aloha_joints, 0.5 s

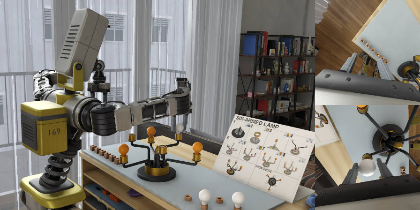R joints 98 15 -89 61 96 -97 144, 549 -91 210, -2 0 -100, -99 13 2, 54. L joints 116 71 -96 105 -77 106 -118, 391 349 267, 0 1 -100, 43 -90 0, 60. Torso joints 440. Base. Camera -585 -1176 613, 66 73 -18, 74 -67 3
[2.022, 1.231, -1.668, 1.841, -1.339, 1.848, -2.061, 0.55, 1.705, 0.270, -1.546, 1.063, 1.670, -1.697, 2.507, 0.49, 0.440, 0.000, 0.000, 0.000]

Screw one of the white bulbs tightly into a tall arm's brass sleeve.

[2.021, 1.232, -1.669, 1.842, -1.340, 1.846, -2.061, 0.55, 1.690, 0.269, -1.520, 1.059, 1.651, -1.710, 1.489, 0.49, 0.441, 0.000, 0.000, 0.000]
